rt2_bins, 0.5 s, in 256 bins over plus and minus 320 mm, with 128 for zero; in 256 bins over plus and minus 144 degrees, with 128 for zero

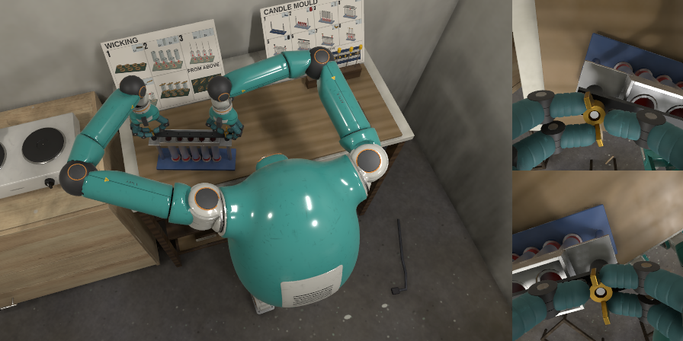R 341 112 1049, 0 1 -100, -53 -85 -1, 8, tips 0 -14 129, 12 10 130, -12 14 131. L 411 347 1053, 1 0 -100, -4 -100 0, 7, tips 0 13 129, 12 -15 132, -12 -8 129. Base. Camera -417 200 2193, 46 -11 -88, -27 -96 -2

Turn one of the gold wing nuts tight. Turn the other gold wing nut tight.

0 128 128 128 128 128 128 199 128 125 128 128 133 128 128 131 128 128 128 128 128 128 128 196 128 131 128 128 125 128 128 122 128 128 128 128
